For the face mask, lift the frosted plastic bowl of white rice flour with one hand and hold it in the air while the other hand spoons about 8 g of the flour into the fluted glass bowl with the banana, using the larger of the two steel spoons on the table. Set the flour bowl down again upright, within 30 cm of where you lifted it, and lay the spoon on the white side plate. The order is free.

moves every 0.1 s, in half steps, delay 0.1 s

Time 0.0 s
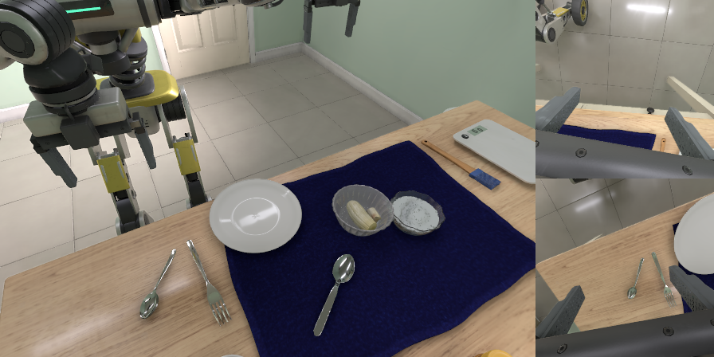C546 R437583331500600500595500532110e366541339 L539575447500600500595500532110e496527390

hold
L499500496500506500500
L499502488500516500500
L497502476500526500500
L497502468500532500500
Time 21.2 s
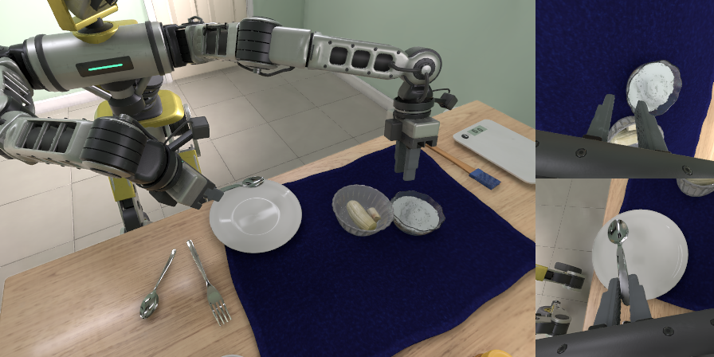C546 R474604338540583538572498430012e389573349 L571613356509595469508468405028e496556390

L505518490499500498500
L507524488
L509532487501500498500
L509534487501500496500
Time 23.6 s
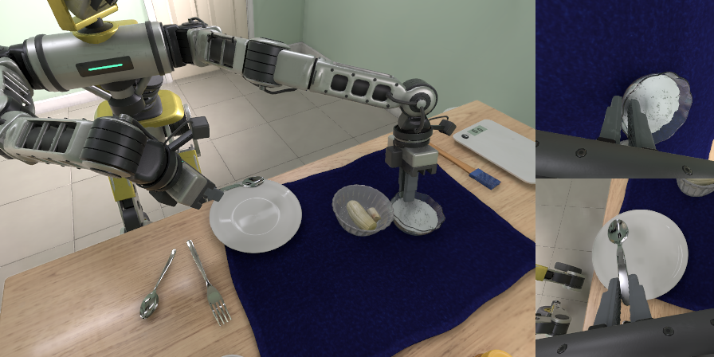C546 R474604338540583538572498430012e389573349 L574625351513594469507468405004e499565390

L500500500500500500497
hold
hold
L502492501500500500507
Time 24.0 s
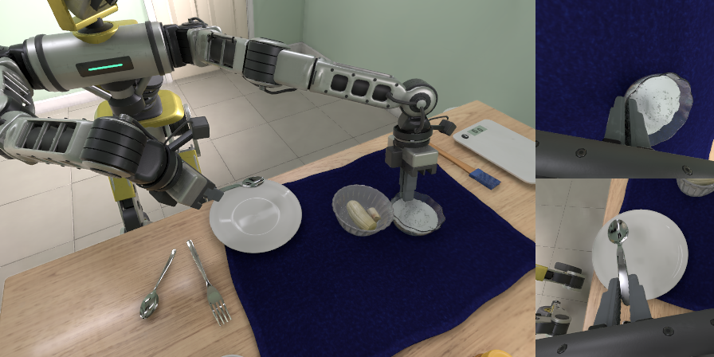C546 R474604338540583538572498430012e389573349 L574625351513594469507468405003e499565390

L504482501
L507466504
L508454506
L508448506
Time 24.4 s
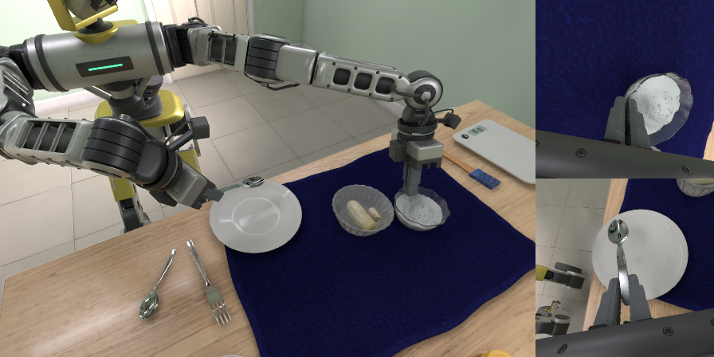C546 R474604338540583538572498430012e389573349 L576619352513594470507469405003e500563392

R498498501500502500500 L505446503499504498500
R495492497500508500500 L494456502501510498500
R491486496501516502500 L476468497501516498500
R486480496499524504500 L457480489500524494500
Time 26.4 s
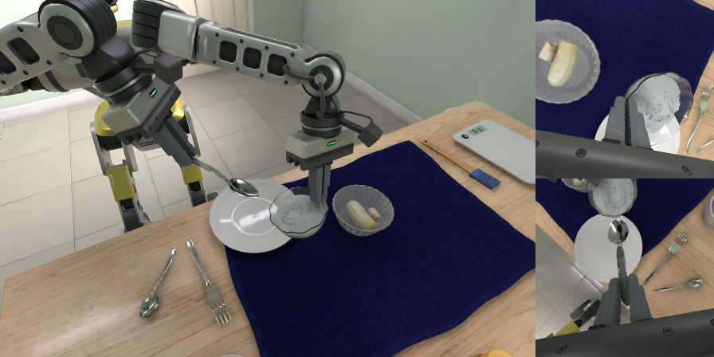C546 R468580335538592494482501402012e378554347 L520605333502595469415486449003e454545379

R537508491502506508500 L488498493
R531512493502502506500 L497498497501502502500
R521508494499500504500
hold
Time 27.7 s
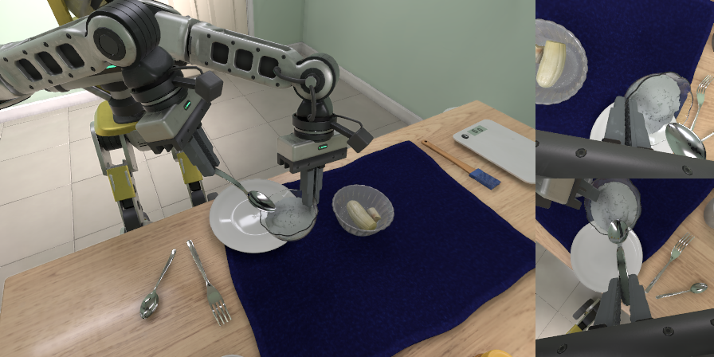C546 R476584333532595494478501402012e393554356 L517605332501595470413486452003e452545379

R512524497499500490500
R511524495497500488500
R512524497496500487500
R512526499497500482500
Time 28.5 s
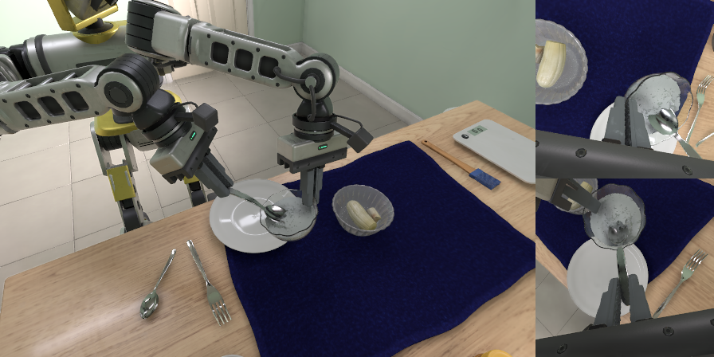C546 R481596332552585490478502402012e382564346 L518605332501595470413486452003e452545379

R510530499494500466500
R510526499492500467500
R508522498492500467500
R506516498492500467500
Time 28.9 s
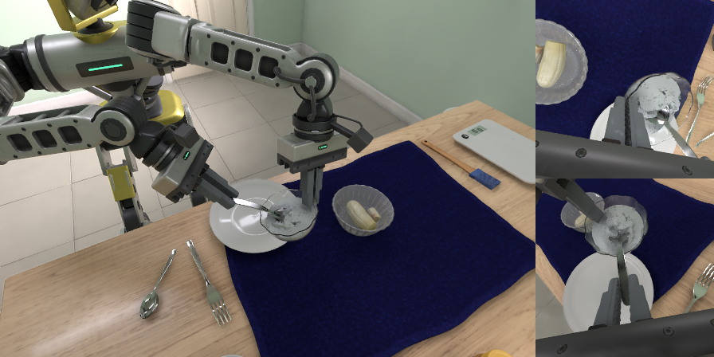C546 R484603331574566485479502402012e370576340 L517605332501595470413486452003e452545379

R506510500493500469500
R501502502495500476500
R494494502497500484500
R490484501
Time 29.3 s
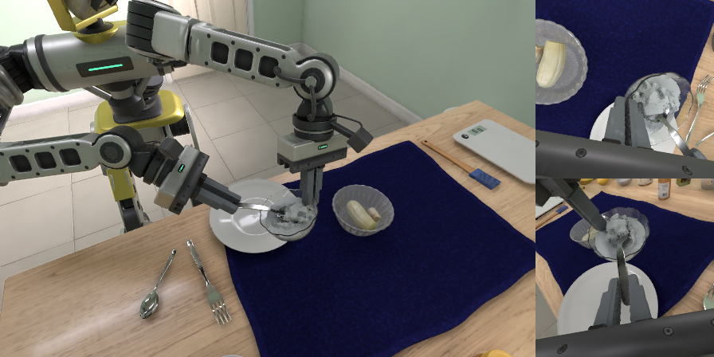C546 R484605332585550483479502402012e365582339 L517605332501595470413486452003e452545379

R487482504
R486482502
R488484501
R492490502
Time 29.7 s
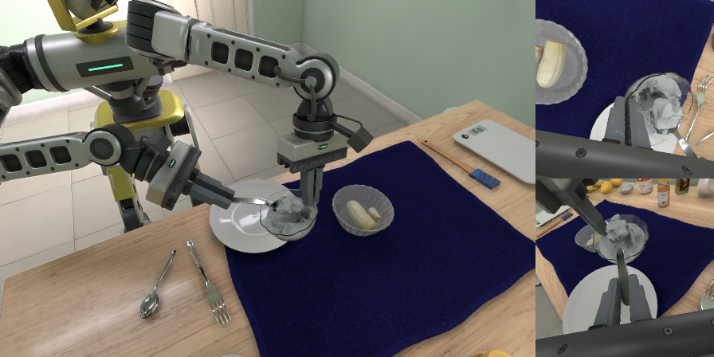C546 R481602332587547483479502402012e362582338 L517605332501595470413486452003e452545379

hold
R500500500
hold
R500500500501500502500
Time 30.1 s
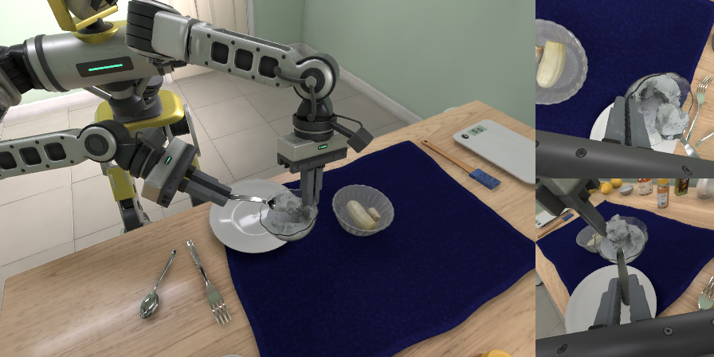C546 R480600332586547483479502402012e361581337 L517605332501595470413486452003e452545379

R496494501501500504500
R493486504499500504500 L501500502
R492478507500500506500 L504498507500498500500
R495476512503498510500 L509498516500496500500
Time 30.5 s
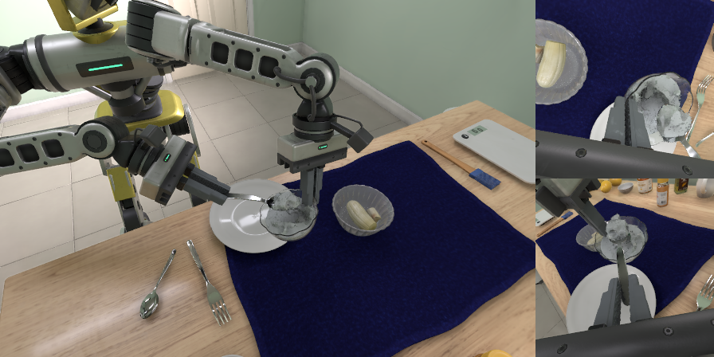C546 R480599333585549483479502402012e361579337 L518605332501595470413486452003e452545379

R509480522502492508500 L519498530500492500500
R523488529499488504500 L529500544498488501500
R535494534499486502500 L536500552498486501500
R540496536500484500500 L540498557500484500500
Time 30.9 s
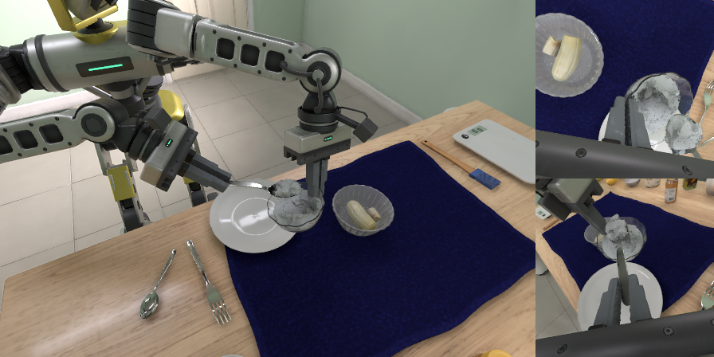C546 R481595337583554488484502401012e364575338 L522605338503595470416486447003e453544379

R542498536499482498500 L540498559502482499500
R542500536500484500500 L540500559500482500500
R544500535500484500500 L540500559500484500500
R544500535500484500500 L540500559500484500500e526486509
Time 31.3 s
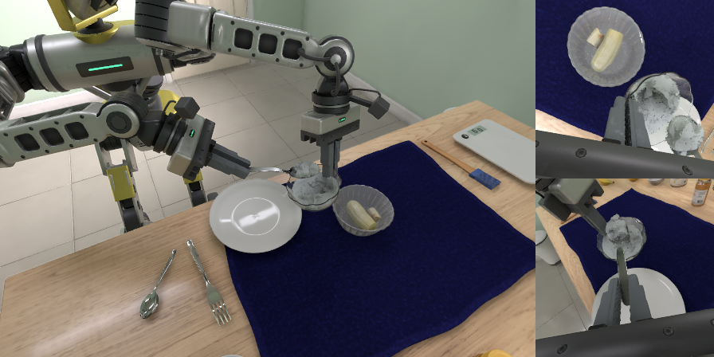C546 R492594346584555499498502400012e376576342 L531605353507595470425486436003e458542381

R543500533500486500500 L537500556500484500500e526488509
R543500527499490498500 L534500553500486500500e523492508
R543502511499500498500 L526500540500490500500e519494507
R542502494500510500500 L515498525500492500500
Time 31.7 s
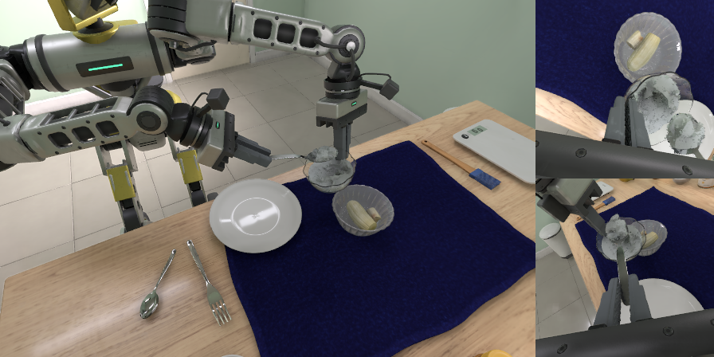C546 R500595352584554507507501400012e383576345 L539605364510595471432486429003e462540382

R541504478500520500500 L507498510
R541510467498524499500 L503500503
R534524465489520499500
R526538467484512501500
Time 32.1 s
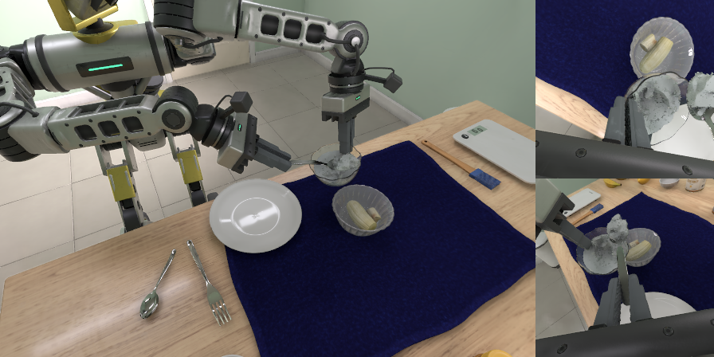C546 R510596348584554496495501400012e392575351 L541605367511595472434486426003e464539383

R519546472477502500500
R512548476471494502500
R507538481469490501500
R503526482468488499500
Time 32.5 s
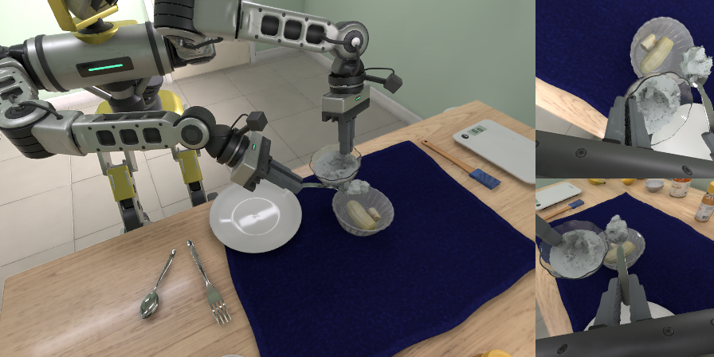C546 R514606342583553485492484402012e396578355 L541605367511595472434486426003e464540383

R500516485468486499500
R500510485468484499500
R502508485468484499500
R502508485468484497500
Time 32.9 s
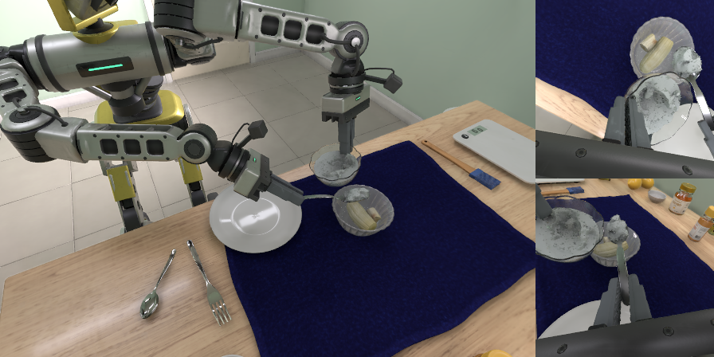C546 R515610338585549481502461408012e396580354 L541605367511595472434486426003e464540383

R502504485468484497500
R502504485468484499500
R504504486468484499500
R504502486468484499500e501494502
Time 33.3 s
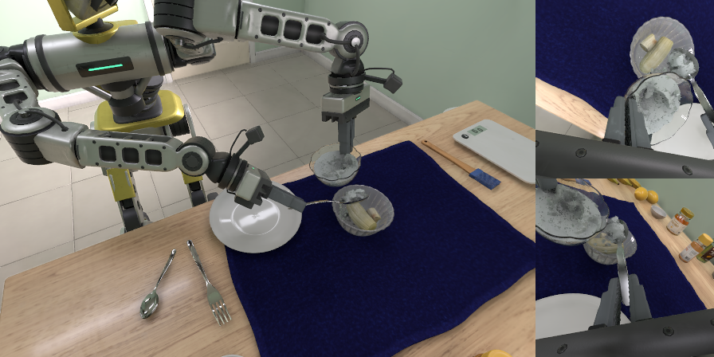C546 R515611335588543481512439421012e395581354 L541605367511595472434486426003e464540383

R505500488466486499500e503490503
R504496491466488499500
R503494495467490501500
R503492495465492502500
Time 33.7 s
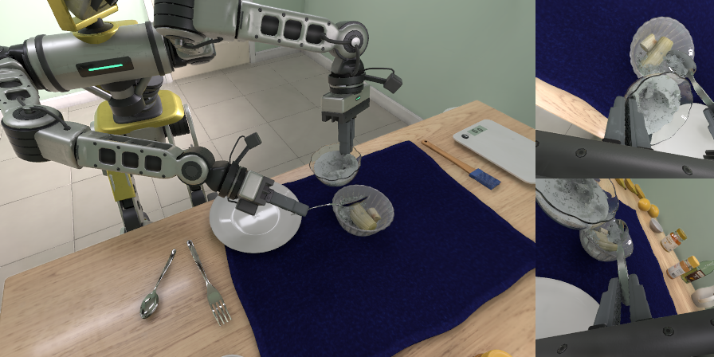C546 R516611333591537480520422441012e396579354 L541605367511595472434486426003e464539383

R503490497465492502500
R503490497465492502500
R501490498465492502500
R502490499465494502500
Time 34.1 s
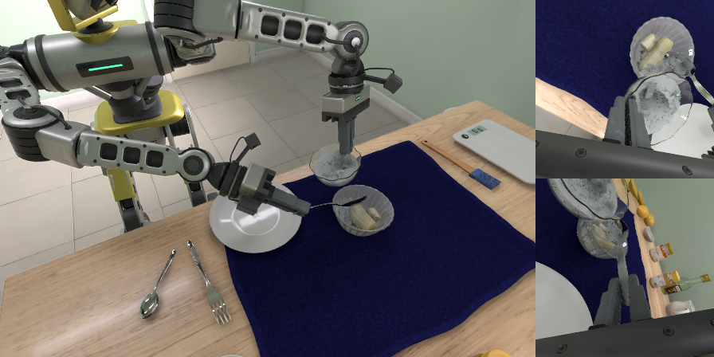C546 R517609332591533477524409465012e396579354 L541605367511595472434486426003e464539383

R502490499465494502500
R504490499465492502500
R504490501466492504500
R503490503466492504500
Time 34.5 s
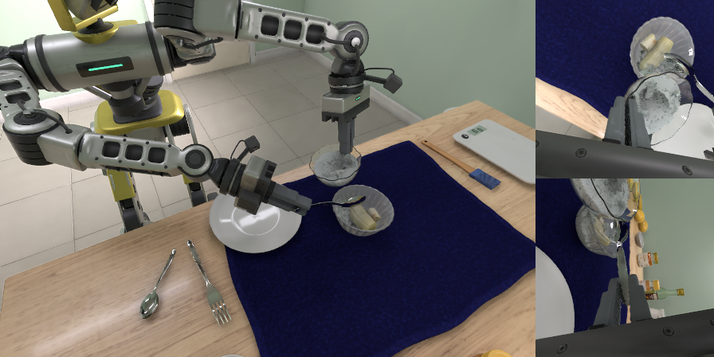C546 R517607331592528473527404492012e395581354 L541605367511595472434486426003e464539383

R503490503467492501500
R502492501469494501500e498522501
R501494502478496502500e500522500
R501496502486498502500
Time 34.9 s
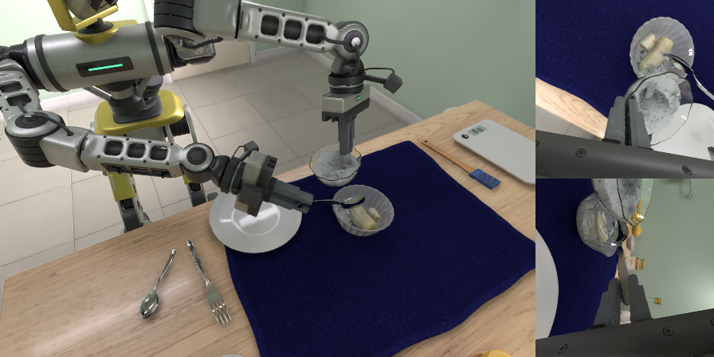C546 R518605332593523472529406520012e395584354 L541605367511595472434486426003e464539383

R500498500494498500500
hold
hold
hold
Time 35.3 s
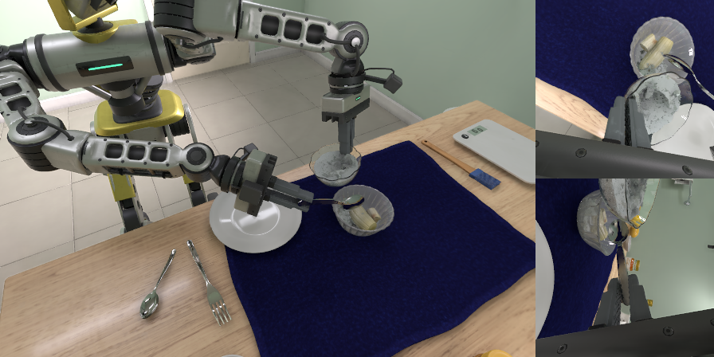C546 R518605332594522472529407525012e395585354 L541605367511595472434486426003e464539383

R499496498504502499500
R499492498510502499500
R499484496520502498500
R498478494527504499500
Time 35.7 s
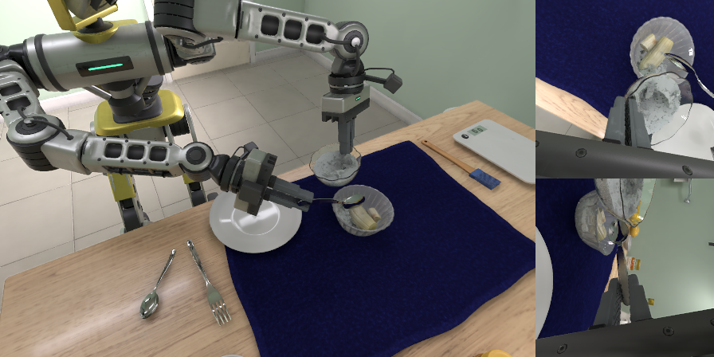C546 R518604332593523472529406519012e395583354 L541605367511595472434486426003e464539383

R496476495531506499500
R497476497535506500500 L502498499
R491484498536506502500 L508500498499496502500
R484490501534506503500 L515502496499490502500
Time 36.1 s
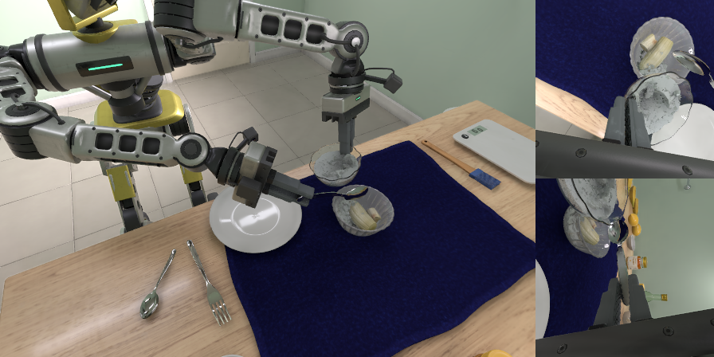C546 R517598331592529475528404494012e395574354 L541605367511595472434486426003e465539383

R474500503535506505500 L523504493497486503500
R468508503535506506500 L531504491497484505500
R467512508535506506500 L535502490497482505500
R465512508535506506500 L535504490495480506500
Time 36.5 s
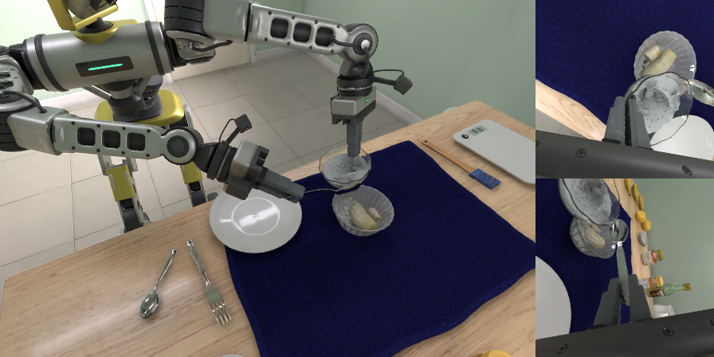C546 R512599331590537479531409471012e391571351 L546605365511595471442483420003e469541383

R464512511535504506500 L533504491495480506500
R464512511535504506500 L532504489495480506500
R464514506535506506500 L534504488497482505500
R465514508535506506500 L534504488497482505500
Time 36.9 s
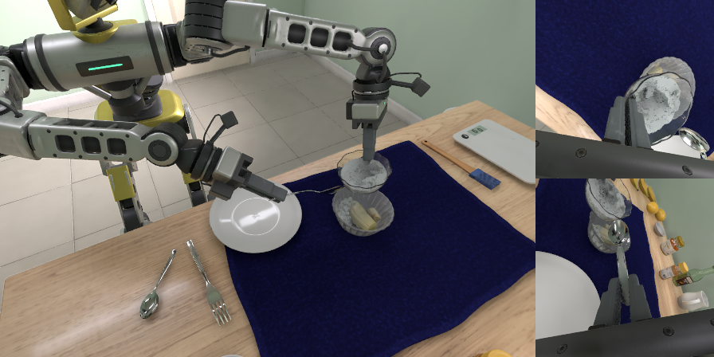C546 R504601333587547486533422447012e384570346 L553607363511595471455478413003e476544384

R465516508535506506500 L532504489495480506500
R465518508535506506500 L532504489495480506500
R465518508535504506500 L534502488497482505500
R465520508533504507500 L534504488497482505500
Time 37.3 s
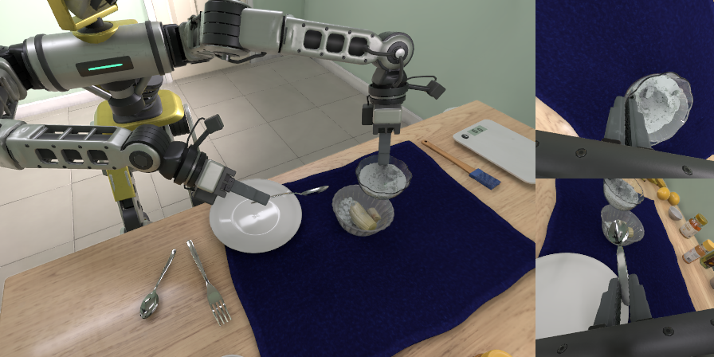C546 R496605335584553495533441426012e378573343 L561607361511595470470475408003e483548385

R464522511533506507500 L532504487495480506500
R464520511535506506500 L532504487495480506500
R465522508535506506500 L533502486495482506500
R465522510535506506500 L533502486495482506500
